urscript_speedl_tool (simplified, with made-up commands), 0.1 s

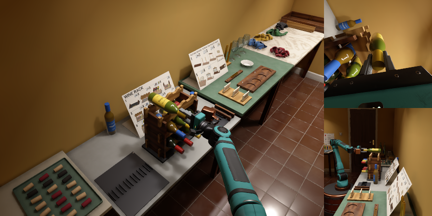R 106 732 846, -70 0 72, 2 -100 2, 29. Base. Camera 1085, 1 64 77, 100 -1 0

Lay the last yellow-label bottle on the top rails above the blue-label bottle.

speedl(in_tool([0.002, -0.025, 0.000, 0.00, 0.00, 0.00]), a=5)
rq_move(254)
set_base([0.000, 0.000, 0.00])
